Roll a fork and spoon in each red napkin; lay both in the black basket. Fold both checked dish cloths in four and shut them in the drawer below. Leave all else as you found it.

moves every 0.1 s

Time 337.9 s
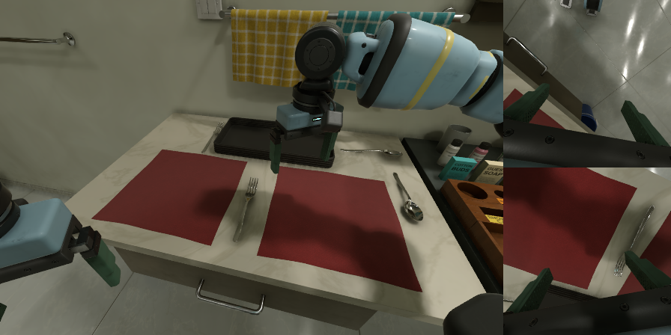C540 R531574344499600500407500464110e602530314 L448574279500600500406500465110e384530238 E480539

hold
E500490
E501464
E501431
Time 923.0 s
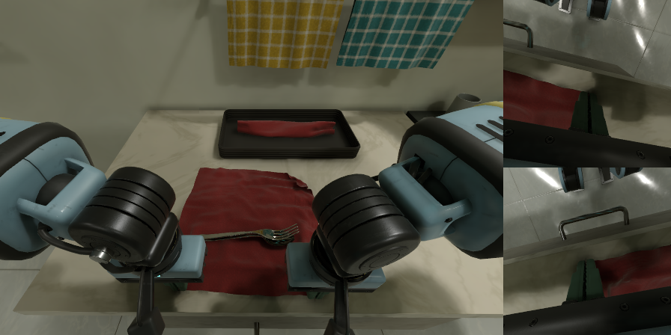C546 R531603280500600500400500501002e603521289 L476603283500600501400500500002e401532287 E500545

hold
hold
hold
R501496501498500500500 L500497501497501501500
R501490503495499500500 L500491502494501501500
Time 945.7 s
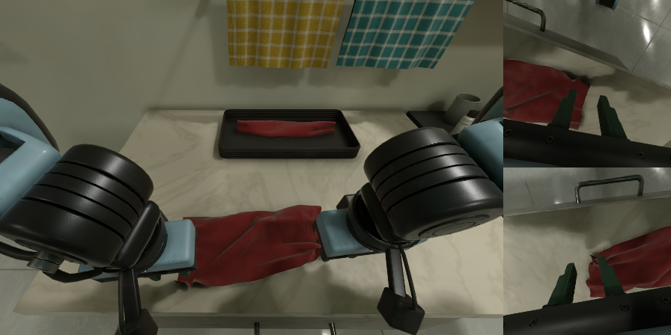C546 R541589290500599515401502485034e616515279 L475590284500599512401502486033e401516282 E500545

R503492505496485498503 L496491508496484499503
R502495508497483498500 L497495509498483499500
R501496508497483499503 L497496508498483499504
R501496507497483499500 L496496508498483500500e498496497
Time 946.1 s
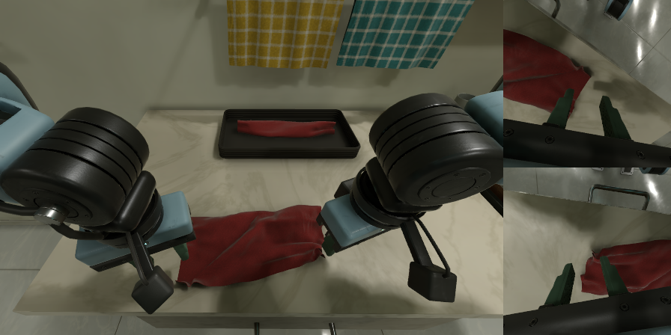C546 R542586293499599510408503462040e618517278 L474587287500600507408502462040e399516280 E500545

R502496507497483499504 L496496508498483500503e499495497
R502495508497483499500 L497496509498483499500
R501496508497483499503 L497496509498483499503
R501496508497483498500 L497496509498483499500
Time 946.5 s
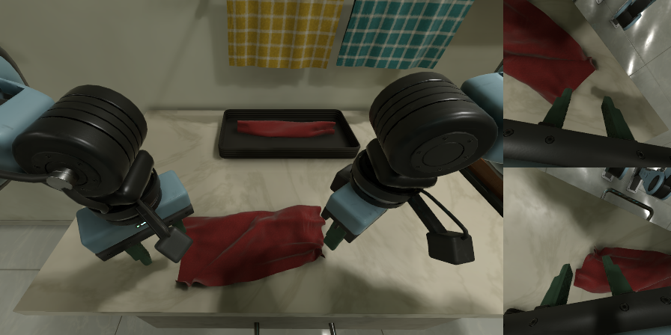C546 R542584296498600505421502439047e618518278 L472585291499600503421501439046e398515279 E500545

R502496507497483498503 L497495508498483499504
R502496507497483499500 L497495508498483500500
R502496507497483499505 L497496509498483500503
R501498509498484499500e496499502 L499498509499484499500e500496498
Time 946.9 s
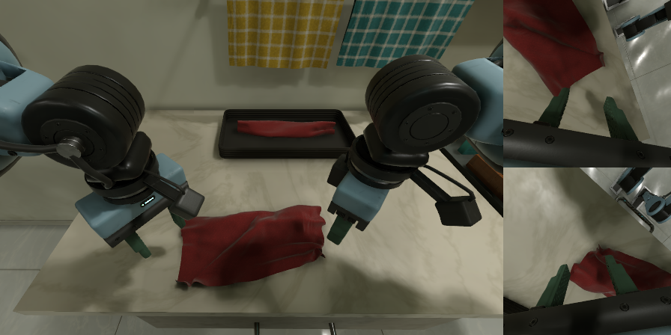C546 R543582300500600500439500421055e618520279 L471583295499600500439499421053e397515279 E500545

R498500509499484500504 L500501509500484500504
R496501509500484500500 L502502508500484500500
R496502509500484500505 L503502509500484500504
R497503509500484500500 L503502509500484500500
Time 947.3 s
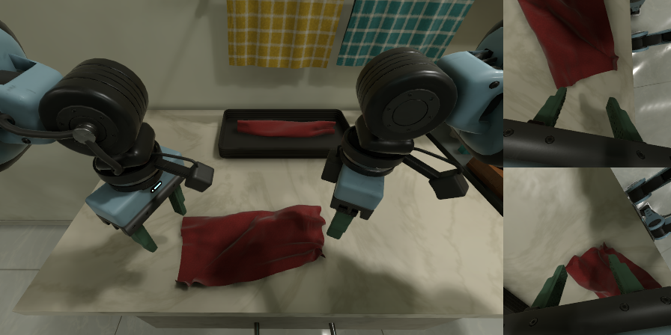C546 R542582303500600499460499408064e616520281 L471584299500600499460499408061e398514279 E500545

R497503509500484500504 L503503509500484500503
R497502509500484500500 L502503509500484500500
R496502509500484500504 L502502509500484500504
R496502509501485500500e495501504 L502502509500485500500e506496502
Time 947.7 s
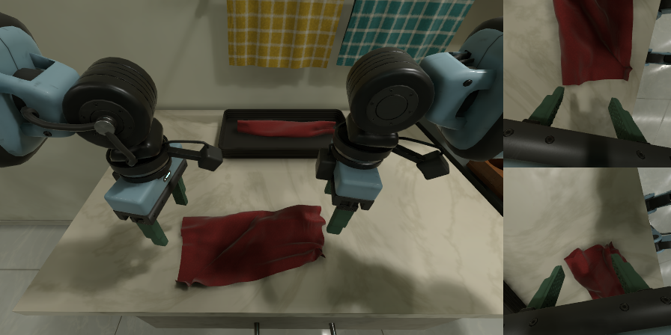C546 R540583307500600499484499401072e614523283 L472585303500600499484499401068e400514281 E500545

R497502509501485500500e495499503 L503502509500485500500
R498502507500489500500 L502501507501489500500
hold
R500500500500499500500
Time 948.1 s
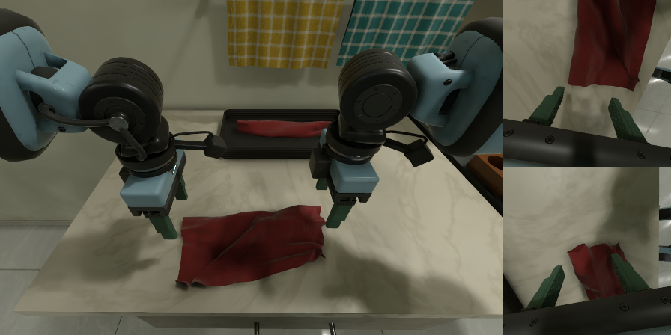C546 R539584310500600500499500400072e612523284 L473586305500600499499499400068e402513281 E500545

L500500499500500500500
R500500500
hold
R499506503500499500500 L501507503500499500500
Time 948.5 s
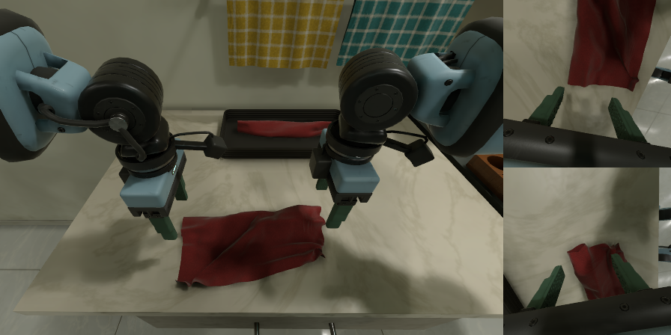C546 R539584310500600500500500400072e612523284 L473586305500600499499499400068e402513281 E500545

R498514506500498500496 L503516506500498500500
R498520508500497500500 L504522507500497500500
R498520509500497500500 L504522507500496500500
R498518506500498500500 L502519505
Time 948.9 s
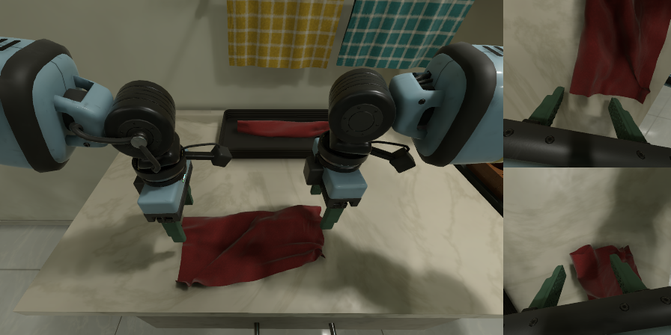C546 R539592313501600500504500400068e610527287 L474594308500600499504499400068e404517284 E500545

R499515502 L501515502
R500514501 L500513500
R500514500 L500512500
R499514500 L500512501
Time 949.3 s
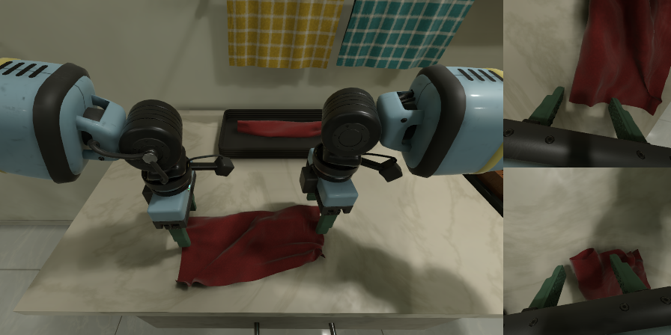C546 R538598314501600500505500400068e610531288 L475600309500600499504499400068e405520286 E500545

R499514500e499505502 L500512501
R500509500e501501500 L500508500
R500504500
hold
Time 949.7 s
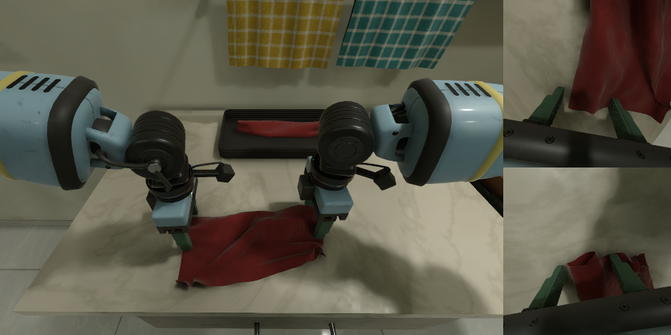C546 R538602314500600500505500400068e609532288 L475603309500600499504499400068e406522287 E500545

R500500500
hold
hold
R500500500500500500490 L500500500500500500489
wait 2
